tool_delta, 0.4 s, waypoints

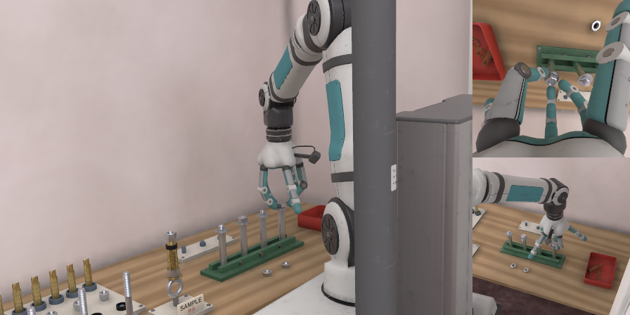R 86 402 1387, 0 100 0, -100 0 6, 26, tips 0 -21 146, 111 -36 131, 13 17 147, -12 17 147, -112 -36 129. Camera 1337, -1 20 98, 100 5 0

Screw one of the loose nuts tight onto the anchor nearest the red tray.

R500500501501500400501t500501500i503499497m500499500r500499499l500500500
